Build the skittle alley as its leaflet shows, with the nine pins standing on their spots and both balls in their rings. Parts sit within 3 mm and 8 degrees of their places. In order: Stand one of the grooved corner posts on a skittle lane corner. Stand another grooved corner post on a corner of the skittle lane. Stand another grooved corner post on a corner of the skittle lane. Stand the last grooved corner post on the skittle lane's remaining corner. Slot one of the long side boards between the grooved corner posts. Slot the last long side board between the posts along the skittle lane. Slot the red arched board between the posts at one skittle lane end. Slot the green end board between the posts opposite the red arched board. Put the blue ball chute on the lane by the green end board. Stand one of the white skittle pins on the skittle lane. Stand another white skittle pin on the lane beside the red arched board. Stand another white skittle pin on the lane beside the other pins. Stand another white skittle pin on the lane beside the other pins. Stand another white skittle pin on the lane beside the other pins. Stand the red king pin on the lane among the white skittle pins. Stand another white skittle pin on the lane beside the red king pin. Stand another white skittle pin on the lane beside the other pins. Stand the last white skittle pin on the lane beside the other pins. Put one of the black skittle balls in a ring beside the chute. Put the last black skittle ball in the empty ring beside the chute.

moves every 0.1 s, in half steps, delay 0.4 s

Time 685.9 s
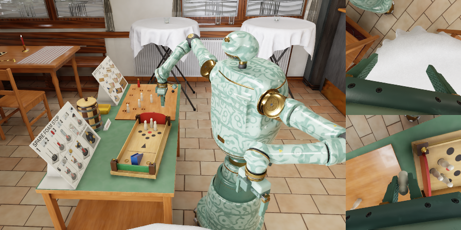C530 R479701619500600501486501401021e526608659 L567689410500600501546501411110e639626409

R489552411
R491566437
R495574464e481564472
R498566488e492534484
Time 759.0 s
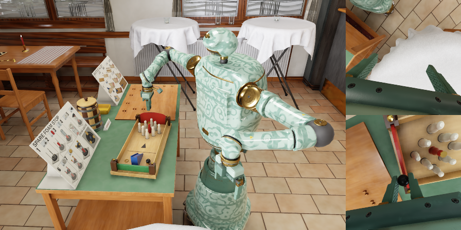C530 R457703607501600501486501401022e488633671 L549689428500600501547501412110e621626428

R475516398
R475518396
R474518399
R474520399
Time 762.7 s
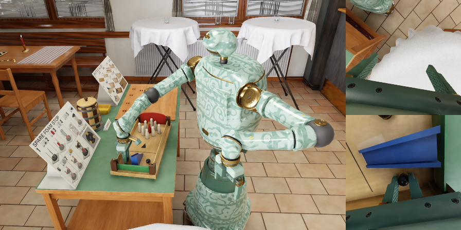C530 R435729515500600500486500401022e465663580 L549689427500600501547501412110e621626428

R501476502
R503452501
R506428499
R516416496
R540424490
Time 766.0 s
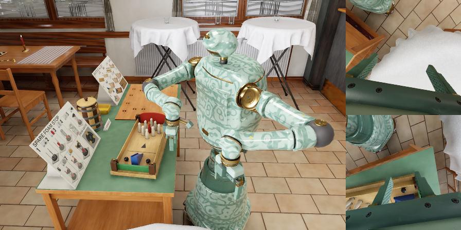C530 R497693498500600500486500401049e467643563 L549689427500600501547501412110e621626428

done
